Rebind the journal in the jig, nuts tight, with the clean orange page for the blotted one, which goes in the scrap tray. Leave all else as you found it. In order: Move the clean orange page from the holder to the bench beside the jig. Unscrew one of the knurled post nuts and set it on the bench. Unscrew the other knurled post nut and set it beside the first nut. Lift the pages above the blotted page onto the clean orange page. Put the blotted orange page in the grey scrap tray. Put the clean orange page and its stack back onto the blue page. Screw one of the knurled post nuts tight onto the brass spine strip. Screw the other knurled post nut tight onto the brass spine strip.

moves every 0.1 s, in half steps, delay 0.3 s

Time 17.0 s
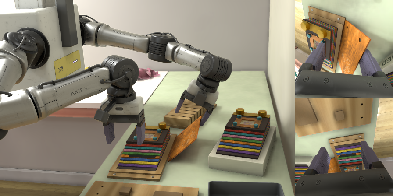C517 R482597470500600500403500523070e410563433 L529608533454588511586547480078e512562600

L511522498498500489500
L511524498498500489500
L511528498496500488500
L510530499497500486500
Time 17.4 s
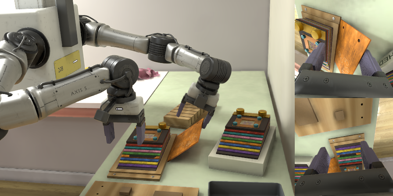C517 R482597470500600500403500523070e410563433 L530611533459591510588542479078e512563601

L508530498497500486500
L507530497497500486500
L506530499496500488500
L503530499496500488500e505504508
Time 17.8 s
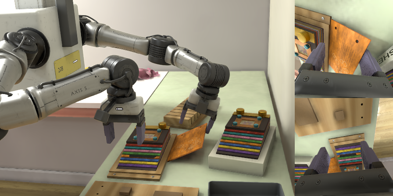C517 R482597470500600500403500523070e410563433 L533616532467594508592534479078e512565602

L503528499498500489500e502504508
L501524498498500489500
L500522500498500492500
L500518500499500494500
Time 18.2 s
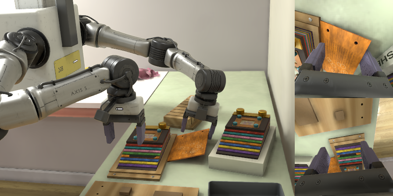C517 R482597470500600500403500523070e410563433 L534623532476597505594524478078e512567603

L502512501499500497500
L504504501
L507496500
L507492497
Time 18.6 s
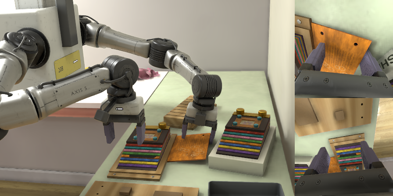C517 R482597470500600500403500523070e410563433 L535627531483598504596518477078e512568604

hold
L503498499
hold
hold
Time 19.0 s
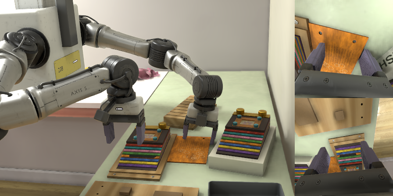C517 R482598470500600500403500523070e410563433 L536627531483598504596517477078e512568604

L498490499
L497480501
L496462502
L493446503500500500462
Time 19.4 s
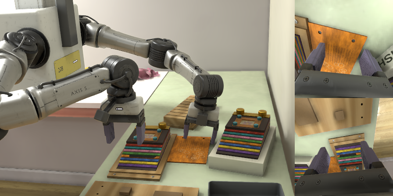C517 R482598470500600500403500523070e410563433 L536627531483598504596517478078e512568604

L492430502500504500500
L486426503500512500500e513458513
L482438502497530501500e510462514
L477458506496550499500e508474513
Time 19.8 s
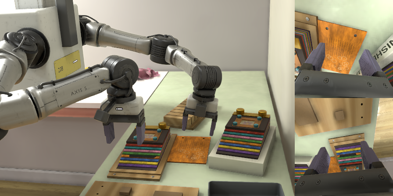C517 R482598470500600500403500523070e410563433 L535618532483599504596517477078e514565605

L471478508494572501500e505488510
L468492508493588500500e505492510
L467502510492596502500
L466504509492600502500
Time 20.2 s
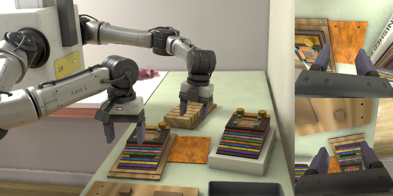C517 R482597470500600500403500523070e410563433 L531606533485599506587516453053e516558608

L466504509492602502500
L466504509492602502500
L466504509492600502500e505496515
L467504507491600499500e505490518
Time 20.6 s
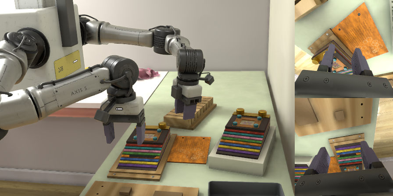C517 R482598470500600500403500523070e410563433 L524606534490599509536512408040e517557611

L467502507491600499500
L465502506492600502500
L467504507492600502500
L467504507492600502500
